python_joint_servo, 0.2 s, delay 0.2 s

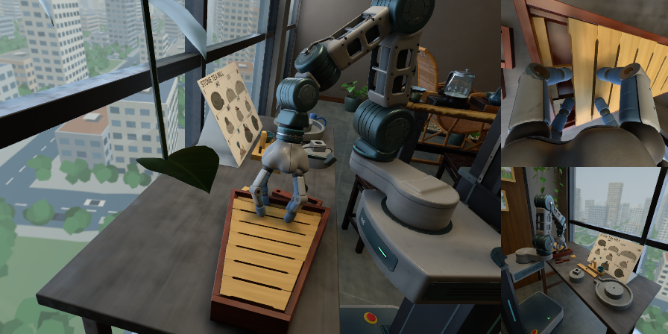R joints 69 -80 2 136 -17 34 -6, 393 -16 69, 8 26 -96, 88 44 19, 66, tips 0 -42 157, 43 0 158, 0 42 157, -43 0 157. Torso joints 514. Base. Camera 540 571 482, -11 -88 -46, -99 8 10
arm.servo_j([1.200, -1.394, 0.030, 2.373, -0.291, 0.587, -0.111])
arm.gripper.move(0.066)
arm.move_thumb(0.000, -0.042, 0.157)
arm.move_index(0.043, 0.000, 0.158)
arm.move_middle(0.000, 0.042, 0.157)
arm.move_ring(-0.043, 0.000, 0.157)
torso.move(0.514)
base.move(0.000, 0.000, 0.000)

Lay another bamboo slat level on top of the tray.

arm.servo_j([1.190, -1.397, -0.004, 2.355, -0.284, 0.645, -0.090])
arm.gripper.move(0.054)
arm.move_thumb(0.000, -0.033, 0.158)
arm.move_index(0.034, 0.000, 0.158)
arm.move_middle(0.000, 0.034, 0.158)
arm.move_ring(-0.042, 0.000, 0.158)
